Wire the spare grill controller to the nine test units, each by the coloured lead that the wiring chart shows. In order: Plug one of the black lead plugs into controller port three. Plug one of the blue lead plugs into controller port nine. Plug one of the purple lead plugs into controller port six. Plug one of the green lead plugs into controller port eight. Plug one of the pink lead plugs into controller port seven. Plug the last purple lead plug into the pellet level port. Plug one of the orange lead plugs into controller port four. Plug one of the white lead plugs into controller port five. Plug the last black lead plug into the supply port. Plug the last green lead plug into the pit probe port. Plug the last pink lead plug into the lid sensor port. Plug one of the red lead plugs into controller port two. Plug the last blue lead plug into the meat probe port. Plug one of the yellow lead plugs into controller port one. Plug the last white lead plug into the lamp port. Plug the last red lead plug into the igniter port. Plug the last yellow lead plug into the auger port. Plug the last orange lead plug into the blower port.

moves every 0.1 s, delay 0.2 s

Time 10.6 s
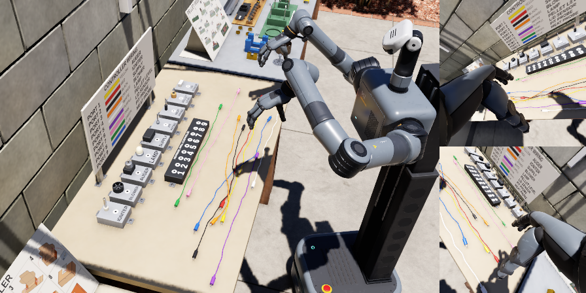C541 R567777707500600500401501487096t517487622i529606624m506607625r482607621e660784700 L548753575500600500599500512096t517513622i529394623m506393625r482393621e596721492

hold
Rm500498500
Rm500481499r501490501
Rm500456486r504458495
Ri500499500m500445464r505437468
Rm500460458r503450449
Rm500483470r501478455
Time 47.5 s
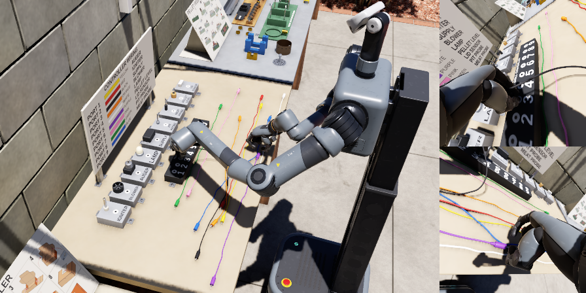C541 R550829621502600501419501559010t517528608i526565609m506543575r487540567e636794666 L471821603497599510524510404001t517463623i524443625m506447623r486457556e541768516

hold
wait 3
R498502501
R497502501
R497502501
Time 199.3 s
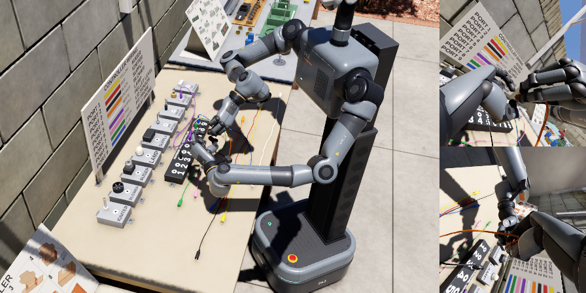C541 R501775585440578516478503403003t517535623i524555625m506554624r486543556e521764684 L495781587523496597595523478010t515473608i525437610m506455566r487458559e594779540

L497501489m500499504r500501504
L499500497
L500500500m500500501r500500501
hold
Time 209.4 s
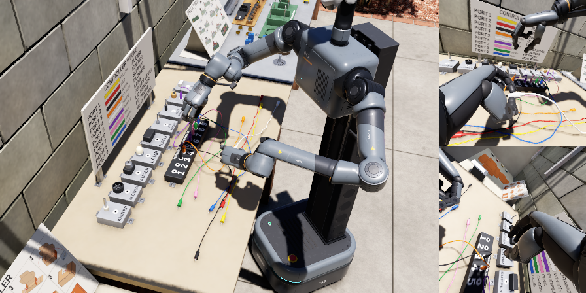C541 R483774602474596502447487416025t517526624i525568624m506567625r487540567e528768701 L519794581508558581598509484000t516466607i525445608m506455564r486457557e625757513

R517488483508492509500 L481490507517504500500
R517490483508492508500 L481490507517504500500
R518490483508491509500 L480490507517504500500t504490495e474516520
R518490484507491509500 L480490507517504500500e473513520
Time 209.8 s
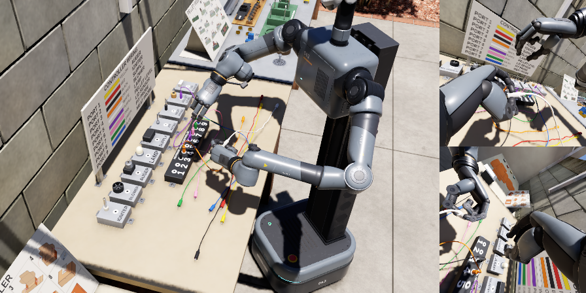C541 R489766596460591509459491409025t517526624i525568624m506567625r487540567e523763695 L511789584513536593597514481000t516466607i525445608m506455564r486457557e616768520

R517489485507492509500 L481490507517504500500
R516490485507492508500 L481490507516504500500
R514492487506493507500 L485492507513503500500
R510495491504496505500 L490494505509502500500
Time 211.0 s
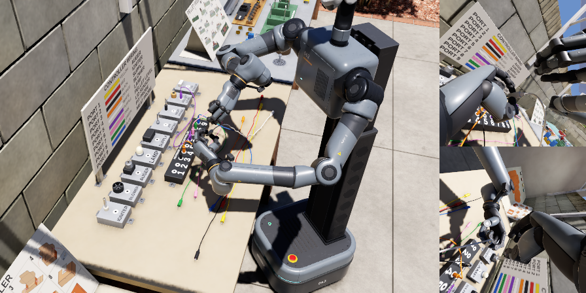C541 R501759585439578514479501402025t517526624i525568624m506567625r487540567e516756681 L498780589523496597595523478000t517466607i525444608m506455564r486457557e597776536

R499505500
R499512500
R498520501
R497525501
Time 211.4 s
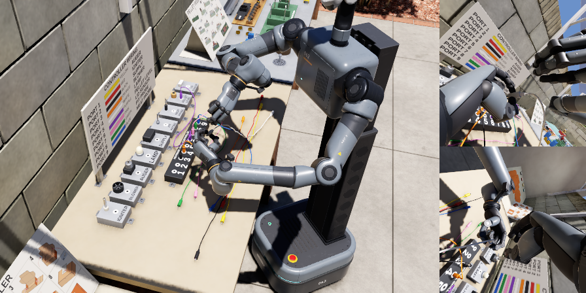C541 R501760585439578514479501402025t517526624i525568624m506567625r487540567e517756682 L498780589523496597595523478000t517466607i525444608m506455564r486457557e597777536

R497525500
R498522500500499499500
R500517500 L500500500
R502513500
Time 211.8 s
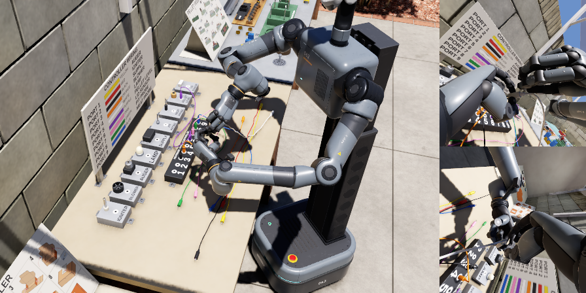C541 R499771585439578514479501402025t517526624i525568624m506567625r487540567e519760685 L498780589523496597595523478000t517466607i525444608m506455564r486457557e597777536

R502509499e501501502
R502506499
R501503500
hold
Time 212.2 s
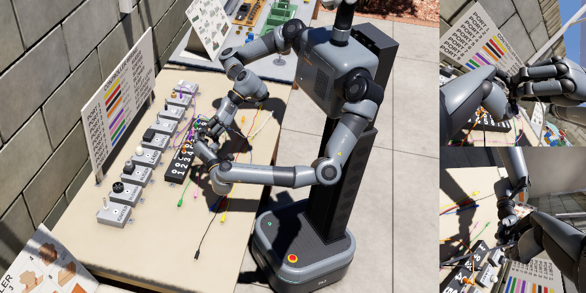C541 R500776585439578514480501402025t517526624i525568624m506567625r487540567e520762686 L498780589523496597595523478000t517466607i525444608m506455564r486457557e597776536

hold
Rt500503500i500498500m500497500
Rt500505500i500496500m500494500
Ri500496500
Rt500504500i500496500m500494500
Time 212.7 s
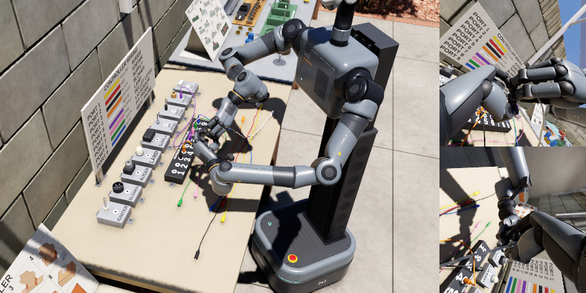C541 R500776585440578514480501402022t517528624i525567624m506566625r487540567e520762687 L498780589523496597595523478000t517466607i525444608m506455564r486457557e597776536

Rt500504500i500496500m500494500
Rt500504500i500496500m500494500
Rt500504500i500495500m500494500
Rt500499500i500495500 Lt504489496
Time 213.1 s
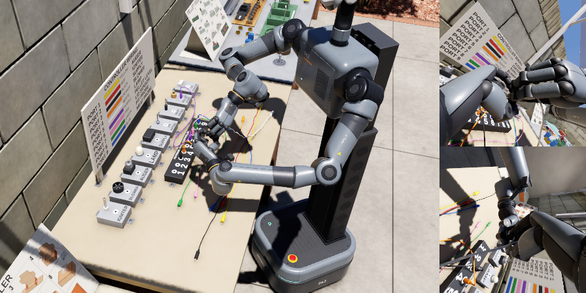C541 R500776585440578514480501402011t517533624i525562625m506558625r487540567e520762687 L497780589523496597595523478000t517466607i525444608m506455564r486457557e597776536

Ri500495500m500499499
Ri499495500
Ri499494500 L500500500
Rt501507499i500498499m500496499r500500499
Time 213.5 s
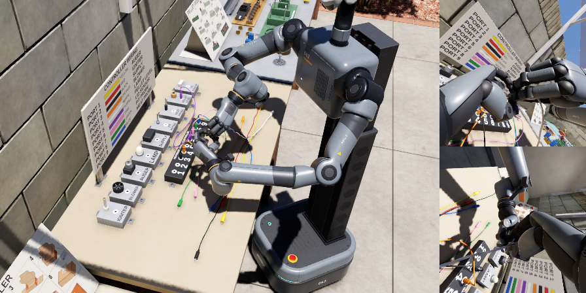C541 R500776585439578514480501402008t517532624i524557625m506555625r487540567e520762687 L498780589523496597595523478000t517466607i525444609m506455564r486457557e597776536

Rt501511497i500497498m500494498r500500497
Rt501513496i500497497m500494497
Rt501513496i500494497m500493497r500500497
Rr500500497
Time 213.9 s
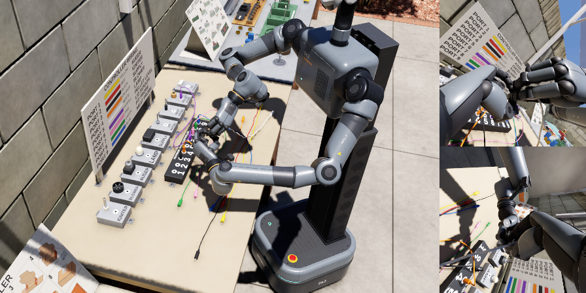C541 R500776585440578514480501402005t517534624i524556625m506554625r487540565e520762687 L497780589523496597595523478000t517466607i525444609m506455564r486457557e597777536

Rr500500497
Rr500500497
Rr500500497
hold
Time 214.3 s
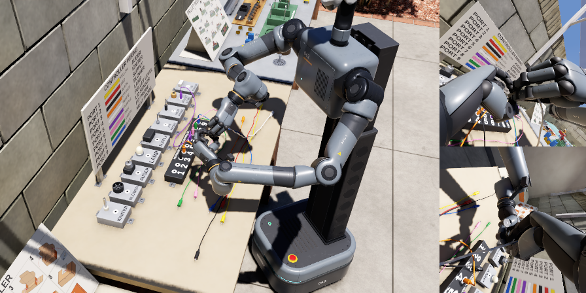C541 R500776585439578514480501402004t517534623i524556624m506554625r487540561e520762687 L498780589523496597595523478000t517466607i525444609m506455564r486457557e597777536

Rr500501498 Lt504489495
Lt503492496i499507496
L499500500t501497499i500503499
Rr500501499 Lt500501500i500499500
L499501499t500501500
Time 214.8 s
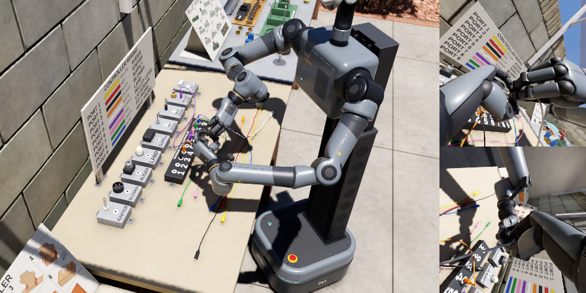C541 R500776585439578514480501402004t517534623i524556624m506554625r487541558e520762687 L497780589523496597595523478000t517466607i525444609m506455564r486457557e597777536

R501499500 L499501499t500501500i500498500
R502497500 L497503499t500502500i500498500
R504495499 L495506497t501505501i501493500m500500502r500501502
R504495499 L493506489t501505500m500501505r500501505
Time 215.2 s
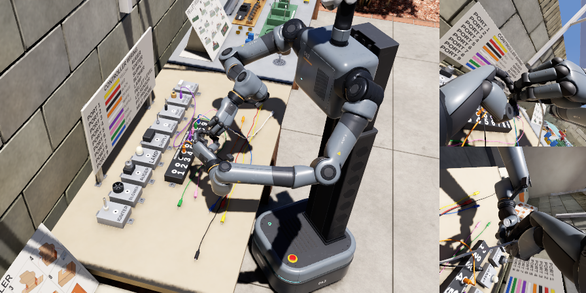C541 R500776585440578514480501402004t517535623i524555624m506554625r487542557e520762687 L497780588523496597595523478004t516469608i525442609m506455564r486457557e596776536

R503496499 L492505480t501502500m500502507r500502506
L492504477t500500499m500501507r500502506
L494503480m500500506r500501505
L497501489
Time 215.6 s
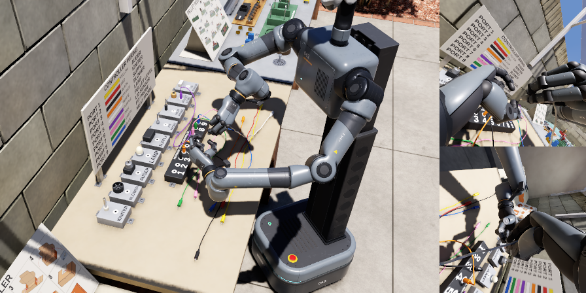C541 R502774584439578514480501402004t517534623i524555624m506554625r487542557e520762686 L494783582523496597595523478010t517473608i526436609m506457570r487459562e592775537

L499499496r500500502
hold
hold
R498500503499502499500 L499501494497499500500
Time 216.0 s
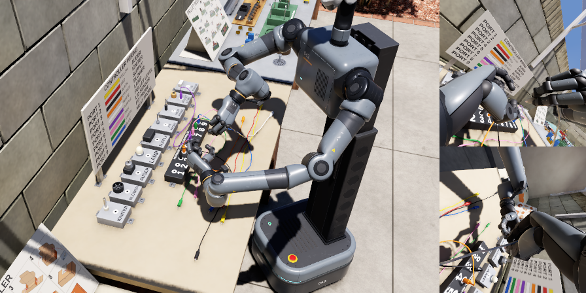C541 R502774584440578514480501402004t517534623i524555624m506554625r487542557e520762686 L492783578523496597595523478010t517473608i526436609m506456574r487460566e589773538

R496502508498504497500 L498502486494499500500
R493504514496506494500 L498502475489497500500
R489505520494509492500 L498503467485496500500e504484480
R487505523493510491500 L499503462483496500500
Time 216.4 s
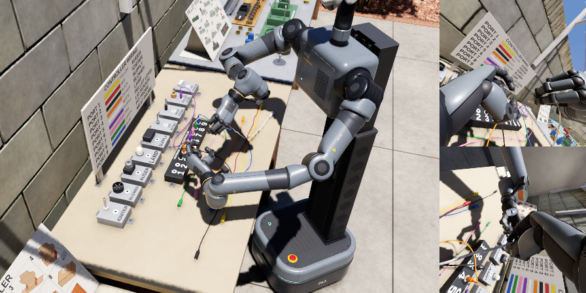C541 R501775586443581514476500403004t517534623i524555624m506554625r487542557e520762687 L492784574522502598595521478010t517473608i526436609m506456574r487460566e589771536

R487506523493510490500 L499504460482495499500
R487506524493511490500 L498504460482495499500
R486506524493511490500e511503523 L498505460482495499500
R486508524493511490500 L498504460481495500500
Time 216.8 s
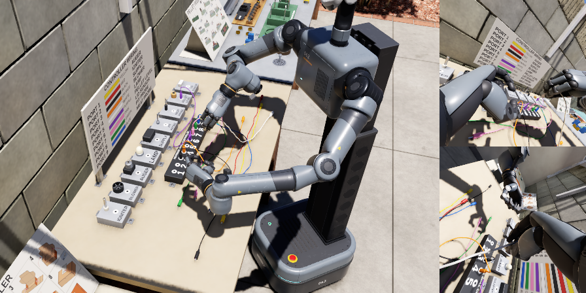C541 R495778596457590513461495408004t517534623i524555624m506554625r487542557e524765696 L491787557515527595597515480010t517473608i526436609m506456574r487460566e591764528

R487510525493511491500 L498504461481495500500
R487514525493510491500 L498505461482495500500
R487516524493510490500 L499505461482495499500
R486518524493511490500 L498504461481495499500
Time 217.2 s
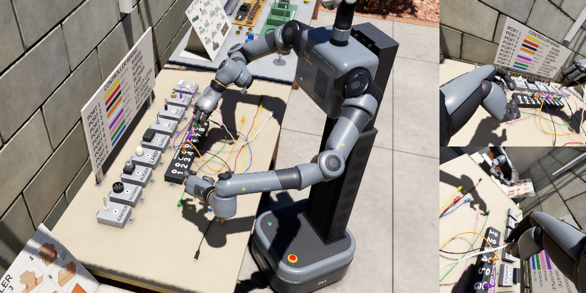C541 R490782607473596508446492416004t517534623i524555624m506554625r487542557e530767706 L490790539509552585598509484010t517473608i526436609m506456574r487460566e593757523

R487520523493510491500 L498505461481495500500e501484491
R490524519495508492500 L498506462482495500500
R492528515496506494500 L498509463482495499500
R495533508498504497500 L498514464482495499500
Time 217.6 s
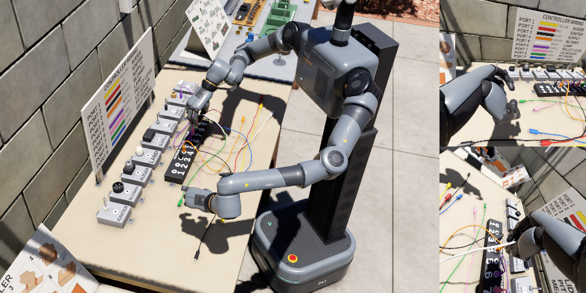C541 R485791616488599501433493426004t517534623i524555624m506554625r487542557e537771714 L489793521504573568599504490010t517473608i526436609m506456574r487460566e593751519

R499536503t500512496i500495499m500492496r500501499 L498519466481495500500
R500536500 L498521467481495500500
R499532500 L498524468481495499500
R497525501 L498525468482495499500
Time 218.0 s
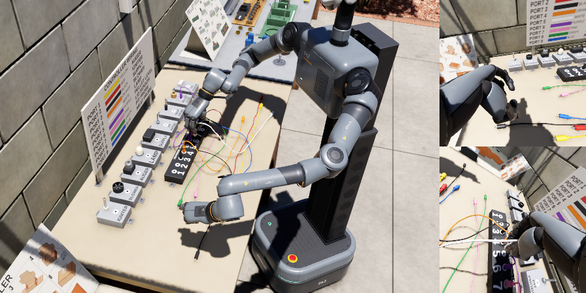C541 R483805619493600499429494430004t517535623i524555624m506554625r486543556e543774717 L488801505500589546600501497010t517473608i526436609m506456574r487460566e592747518

R494518502 L497525470482495500500
R491511503 L498527475483495500500
R488505504 L499530481485496500500
R486501504499500500500t502513496i500494498 L499533490487497500500
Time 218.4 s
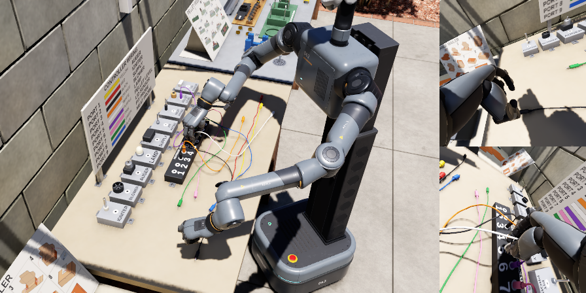C541 R481816620493600499429494429004t517535623i524555625m506554625r486543556e546777716 L488812491499598520600500504010t517473608i526436609m506456574r487460566e590748519

R487500504 L499533497490497500500e498510506
R491499503 L499526501493498500500
R494499502 L500516501496499500500
L501508500498499500500
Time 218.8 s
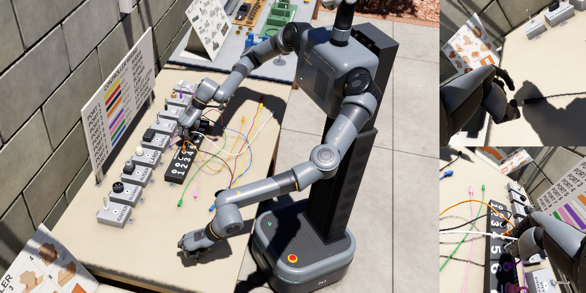C541 R476816621493600499429494430004t517534623i524555625m506554625r486543556e545776716 L487825486499600503600501508010t517473608i526436609m506456574r487460566e589752522

R500500500
hold
hold
R500501501 L501505503
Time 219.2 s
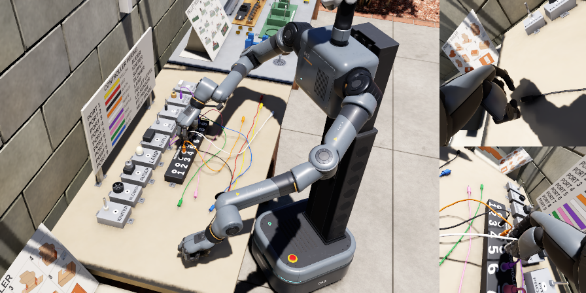C541 R475816622493600499429494430004t517534623i524555625m506554625r486543556e544776715 L487828486499600501600501509010t517473608i526436609m506456574r487460566e589754523

R500503501499500499500 L502509505500501500500
R500504500 L503513507
R500503500499500499500 L503515507500501500500
R500503500 L502514505
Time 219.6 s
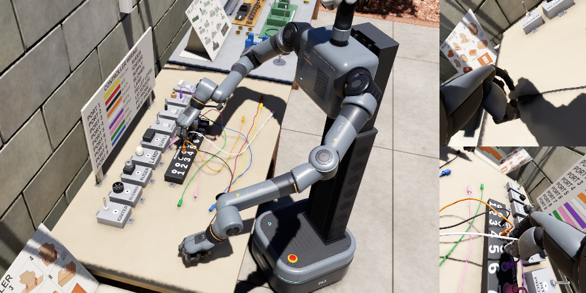C541 R475817622493600498429494430004t517534623i524555625m506554625r486543556e544776716 L488831487499600501600501509010t517473608i526436609m506456574r487460566e589755523

R500503501 L501510502
R500503500 L500507501
R500504500 L500506500
R500504500
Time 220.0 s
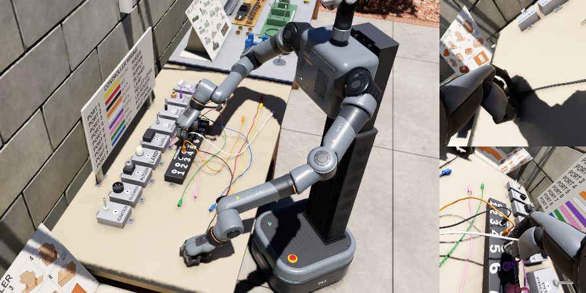C541 R475818622494600497429494430003t517534623i524555625m506554625r486543556e545776716 L489836489499600501600501508010t517473608i526436609m506456574r487460566e589757525

R500505501t501515495i499493497m500492496
R500504500500500500500t501517494m500491496 Lt500500501
Rt502519494i499492497m500490496
Li500499500
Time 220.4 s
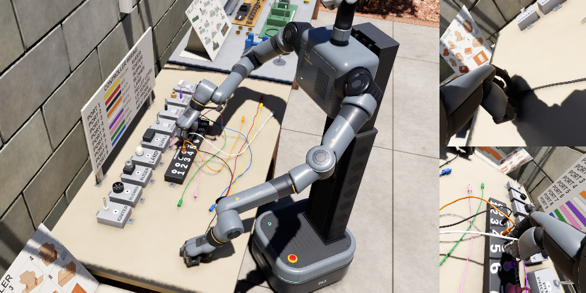C541 R475819622494600497429493430003t517535623i524554624m506554625r486543556e545777715 L489837489499600501600501508010t517472607i526436609m506456574r487460566e588758526

Rm500490495
R500504500t502520492i499490496m500488494 Lt500500501
R500506501t502522492i499489496
R500509501
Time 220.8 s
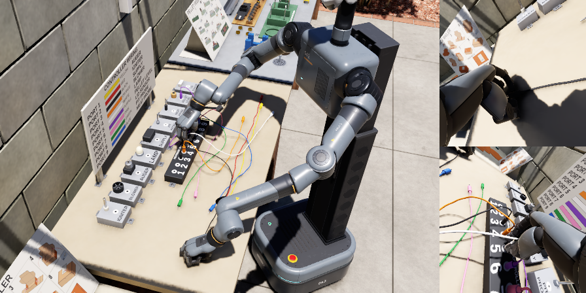C541 R475819622493600497429493430003t517535623i524555625m506554625r486543556e545777715 L489837489499600501600501508010t517472607i526435609m506456574r487460566e588758526

R500511501
R500514502
R500516502 Lt499501501
R500516502
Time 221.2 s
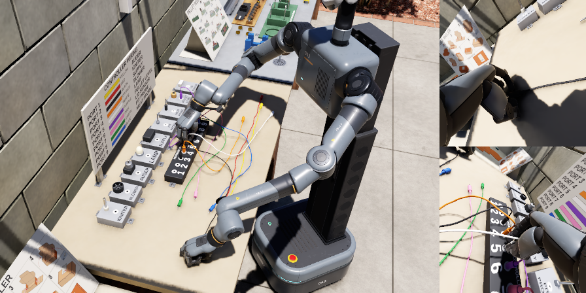C541 R475820622493600496429492430002t517536623i524554625m506554625r486543556e546777715 L489837489499600501600501508009t518471607i526435609m506456574r487460566e588758526

R500516502
hold
Lt500502501
hold
Lt500499501i500503500
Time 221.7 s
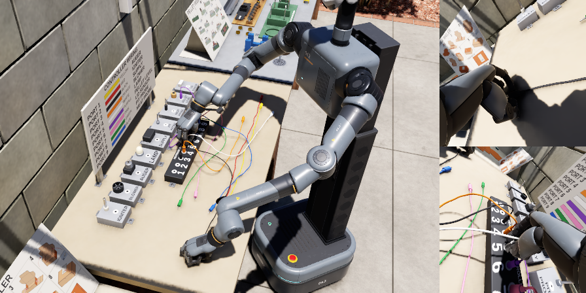C541 R475821622492600496429492430002t517536623i524554625m506554625r486543556e546777715 L489837489499600501600501508009t517471607i526435609m506456574r487460566e587758526

Lt500497500i500505500
hold
Lt500497500i500505500
Li500505500
Li500505500
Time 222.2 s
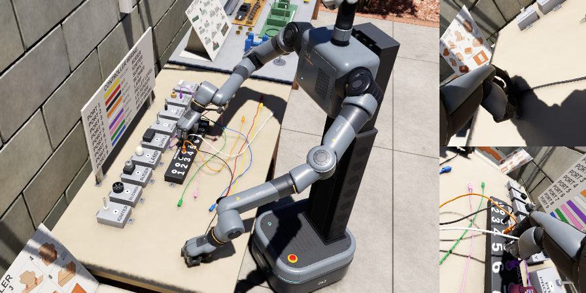C541 R475821622492600496429492430002t517536623i524554625m506554625r486543556e546777715 L489837489499600501600501508004t517469607i525439609m506456574r487460566e588758526

Lt500502500i500501500
L498502500t500499499i500502498m500500499r500500499
Lt501498499m500500497r500500497
Lt501496499i500504499
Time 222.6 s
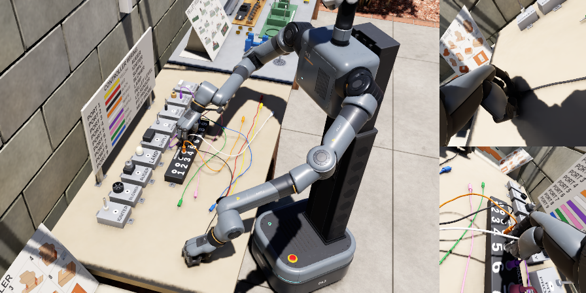C541 R475821622492600496429492430002t517536623i524554625m506554625r486543556e546777715 L489837489499600501600501508002t517469607i525443609m506456574r487460566e588758526

Lm500500497r500500497
Li500503499m500500497r500500497
Lt501496499i500504498m500500497r500500497
Lm500500497r500500497
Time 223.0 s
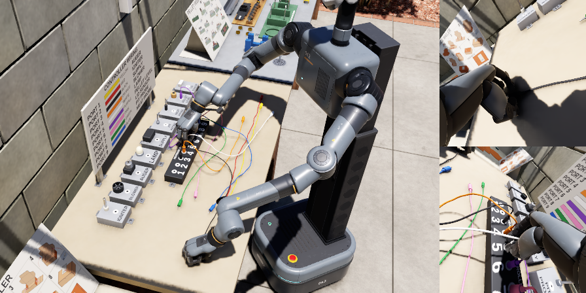C541 R475821622493600496429492430002t517536623i524554625m506554625r486543556e546777715 L489837489499600501600501508001t517468607i525444609m506456571r487460563e588758526

L498503500m500500497r500499498
hold
hold
R500506501501500499500t502519493i499491496m500490495r500499501 L498498500t501493498i500506497m500499499r500499499
R500501500500500500500t501508497i500500499m500499498r500498504 L498492500501500500500t501489496i499509495m500499499
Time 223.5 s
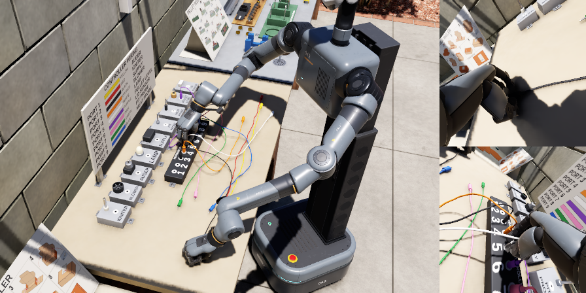C541 R475821622492600496429492430002t517536623i524554625m506554625r486543556e546777715 L489837489499600501600501508001t517468607i525444609m506456566r487459559e588758526

R500501500t500495500i501510500m500510499r500498507 L498484499503501500500m500499498r500499498
R500500500t499491500i501513500m500513500 L500478500506502500500t502489495i499510494
R500497500t499489500i501512500m500513500r500500506 L501473505510503501500
R500494500t499493500i501506500m500507500r500499504e496495502 L502472510513503501500m500500499
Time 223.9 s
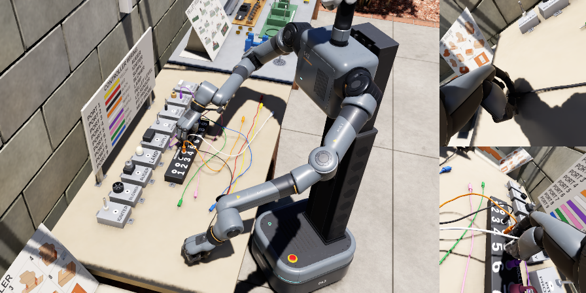C541 R475821622493600496429492430006t518535623i524557624m506556624r487541560e546778716 L488834489499600503600501507000t516466607i525444609m506455565r487458558e589757524

R500486500t500498500m500502500 L502473519515504500500i499510495r500499499
R500478499 L503475526517505500500
R500470500 L503476531518505500500
R500463500m500499500 L504476531518505500500
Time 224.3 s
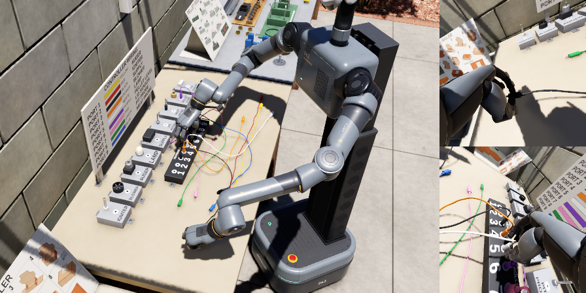C541 R475817622492600496429492430027t517525623i525568624m506569624r487540566e545776717 L489821496499597523600501502000t516466607i525444609m506455564r486457557e592753521

R502461498501499500500i500499500 L504477532517505500500
R504461496502498502500 L504478532517504500500
R507463491503496504500 L503477532518504500500
R510464486504495505500 L504477532518505500500e503501499
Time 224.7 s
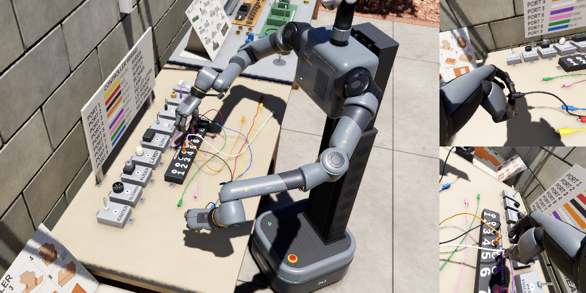C541 R475801621492600497430492429026t517526623i525568624m506568624r487540566e541772718 L490810511501588547600502495000t516466607i525445609m506455564r486457556e594753519

R512465483505494506500 L503479533518505501500e504502500
R513466481506492507500 L503481534518505500500e503504502
R514467480506492508500 L503483537518505500500
R515467480506492508500 L504486540518504500500
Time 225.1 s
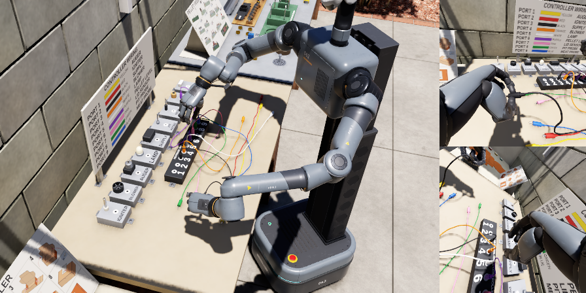C541 R479785615483599502437491423025t517526623i525567624m506568624r487540566e535767715 L492800526504573569599505489000t516466607i525445609m506455564r486457556e597754518

R515471480506492508500 L504488542517504500500
R515476479506492508500 L504489543517505500500
R515482478506491508500 L504489543518505501500
R516486478507491508500 L504490543518505501500
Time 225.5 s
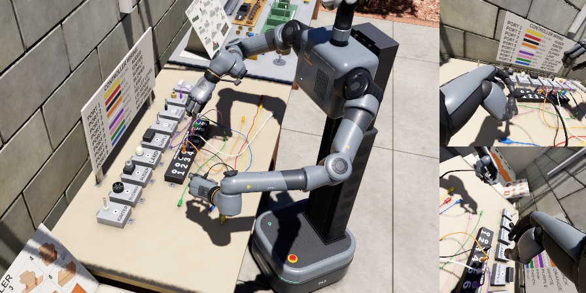C541 R485772607470595508448491415025t517526623i525567624m506567624r487540566e527762707 L493792544509553584598509484000t516466607i525445609m506455564r486457556e598758520

R517488478507491509500 L504490543517504500500e501515510
R517489478506491509500 L504490543517504500500e500514511
R517490478506491509500 L504490543517505500500e498517515
R516490478507491509500 L504490544517505501500e497518517
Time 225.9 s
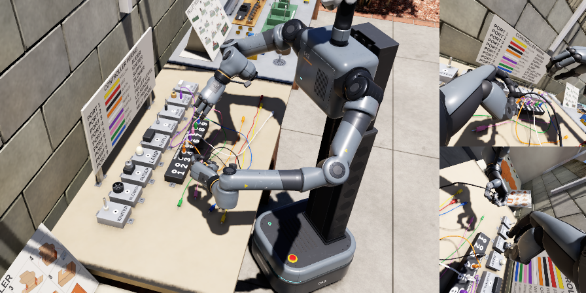C541 R492765597457589513461494408025t517526623i525567624m506567624r487540566e521758698 L495787563514529595597514481000t516466607i525445609m506455564r486457556e599765524

R515490479507491508500 L504490543517504501500e498518518
R514491481506492507500 L503491539516504500500e497516518
R511493486504494506500 L503493529512503500500
R507495490502496504500 L502495519507502500500t504490496i499510494
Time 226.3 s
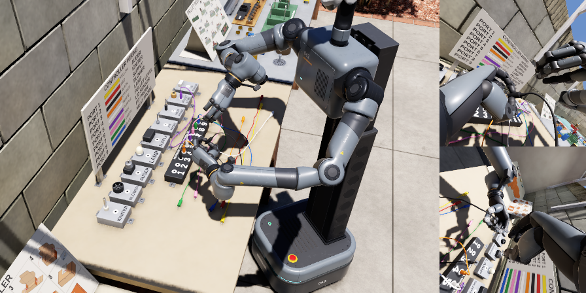C541 R498761588444581515474499404025t517526623i525567624m506568624r487540566e516754688 L497781582521505598595521478000t516466607i525445609m506455564r486457556e598773531

R503497495501498502500 L501498509503501500500
L500500503501500500500
hold
hold
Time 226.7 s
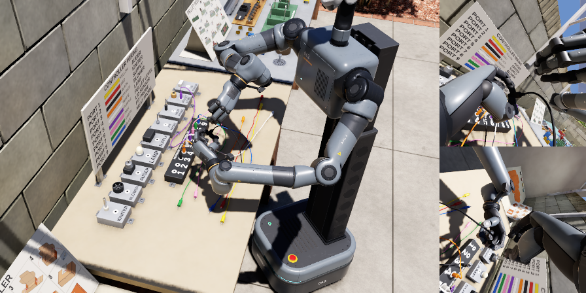C541 R501759585438577514478501402025t517526623i525567624m506567624r487540566e515752683 L498779589524496597595523478000t516466607i525445609m506455564r486457556e597776536

hold
hold
R500506501
R499513501501500500500
R497520500
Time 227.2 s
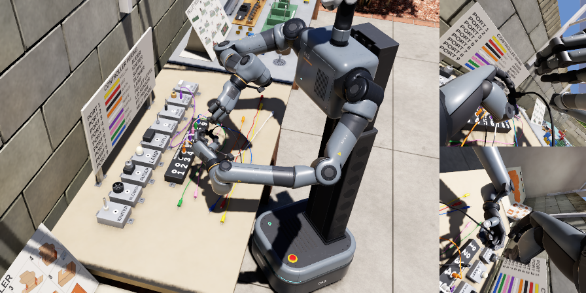C541 R501759585439578514479501402025t517526623i525567624m506567624r487540566e515752683 L497779589523496597595523478000t516466607i525445609m506455564r486457556e597777536

R496524500501501500500
R497525501
R499522500
R500518500500500501500
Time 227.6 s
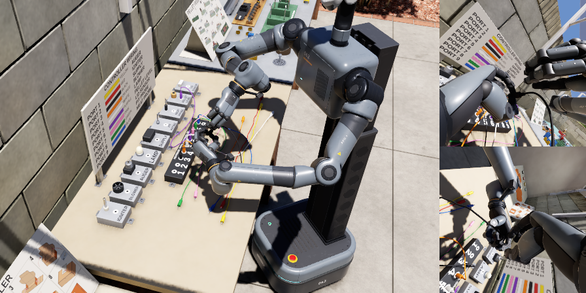C541 R500767585439577516478503402025t517526623i525567624m506568624r487540566e516755684 L497779589523496597595523478000t516466607i525445609m506455564r486457556e597777536

R502513500
R502509500
R501506500
R501503500
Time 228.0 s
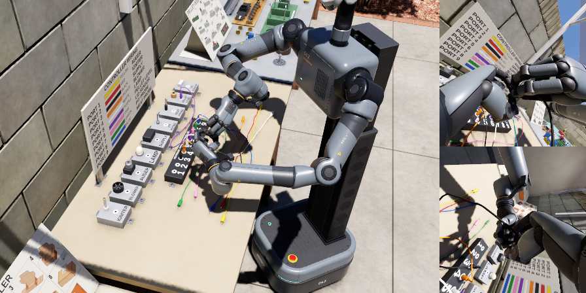C541 R500775585438577516478503403025t517526623i525567624m506567624r487540566e518758686 L497779589523496597595523478000t516466607i525445609m506455564r486457556e597777536

hold
hold
hold
R500500500t500502500i500498500m500498500
Rt500504500i500496500m500496500
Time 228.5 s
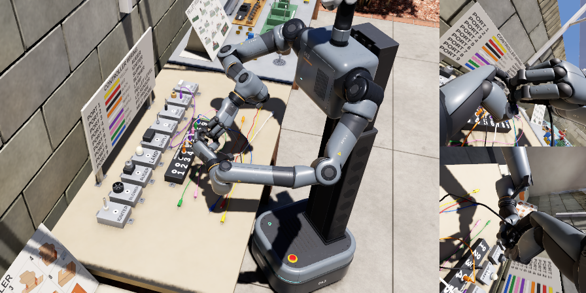C541 R500776585438577516478503403025t517526623i525567624m506567624r487540566e518759686 L497779589523496597595523478000t516466607i525445609m506455564r486457556e597777536

Rt500504500m500495500
Rt500504500i500496500m500495500
Rt500503500i500496500m500495500
Rt500503500i500496500m500495500
Rt500504500i500496500m500495500
